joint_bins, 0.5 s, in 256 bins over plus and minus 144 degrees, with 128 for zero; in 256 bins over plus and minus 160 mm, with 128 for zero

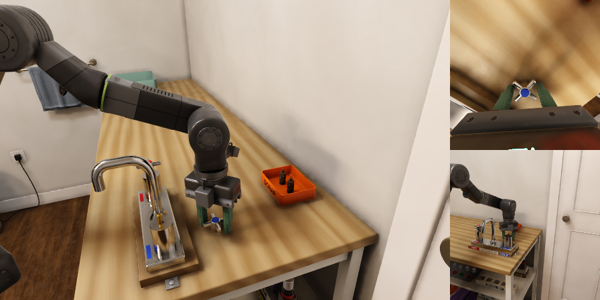R joints 50 56 56 0 68 125, 427 -537 836, 1 0 -100, 9 -100 0, 50. Torso joints 378. Camera 22 -834 1262, 76 49 -44, 52 -85 -5

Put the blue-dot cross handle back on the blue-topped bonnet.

128 128 128 128 128 128 1 128
